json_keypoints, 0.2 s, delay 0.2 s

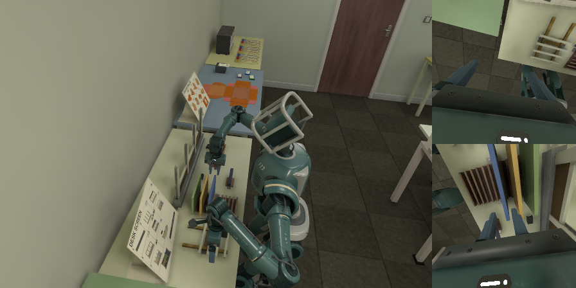R 358 -154 219, 0 0 -100, 100 0 0, 32. L 269 420 353, 0 0 -100, 0 -100 0, 110. Base. Camera 200 1132 1342, 10 -81 -58, -99 -16 5
{"right": {"points": [357.4, -153.5, 339.1, 332.1, -154.0, 218.9, 383.9, -153.9, 219.2]}, "left": {"points": [269.4, 419.6, 473.1, 269.4, 354.6, 353.1, 269.1, 484.6, 353.1]}, "base": [0.0, 0.0, 0.000]}

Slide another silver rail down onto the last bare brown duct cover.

{"right": {"points": [325.0, -65.5, 305.0, 299.5, -65.2, 184.9, 351.3, -65.2, 185.0]}, "left": {"points": [269.2, 419.6, 472.6, 269.3, 354.6, 352.7, 269.0, 484.6, 352.6]}, "base": [0.0, -0.2, 0.000]}
